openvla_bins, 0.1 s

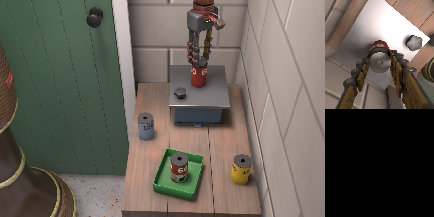R 128 -176 1242, 2 73 69, -80 42 -42, 42. Camera 976, -1 -72 -69

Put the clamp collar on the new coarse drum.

128 127 128 128 128 128 62
